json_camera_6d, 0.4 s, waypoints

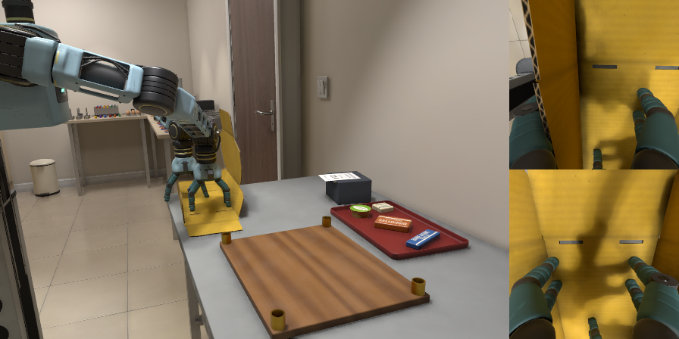R -142 107 1206, 3 97 24, -97 9 -23, 95, tips 19 -56 132, 19 55 132, -19 55 132, -19 -57 131. L -233 86 1311, 2 97 23, 97 -8 23, 112, tips 19 67 131, 19 -66 131, -19 -65 131, -19 67 131. Base. Camera 401, -4 -97 -24
{"right": {"position": [-0.142, 0.107, 1.206], "rotation": [0.242, 0.224, -0.944, -0.970, 0.091, -0.227], "gripper": 0.095, "thumb": [0.019, -0.056, 0.132], "index": [0.019, 0.055, 0.132], "middle": [-0.019, 0.055, 0.132], "ring": [-0.019, -0.057, 0.131]}, "left": {"position": [-0.233, 0.086, 1.311], "rotation": [-0.245, -0.218, 0.945, 0.969, -0.076, 0.234], "gripper": 0.112, "thumb": [0.019, 0.067, 0.131], "index": [0.019, -0.066, 0.131], "middle": [-0.019, -0.065, 0.131], "ring": [-0.019, 0.067, 0.131]}, "base": [0.000, 0.000, 0.000]}

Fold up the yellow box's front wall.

{"right": {"position": [-0.140, 0.051, 1.184], "rotation": [0.244, 0.228, -0.943, -0.969, 0.091, -0.228], "gripper": 0.098, "thumb": [0.019, -0.057, 0.131], "index": [0.019, 0.057, 0.132], "middle": [-0.019, 0.059, 0.131], "ring": [-0.019, -0.057, 0.131]}, "left": {"position": [-0.231, 0.094, 1.315], "rotation": [-0.245, -0.221, 0.944, 0.970, -0.042, 0.241], "gripper": 0.112, "thumb": [0.019, 0.065, 0.132], "index": [0.019, -0.065, 0.132], "middle": [-0.019, -0.065, 0.132], "ring": [-0.019, 0.065, 0.132]}, "base": [0.000, 0.000, 0.000]}
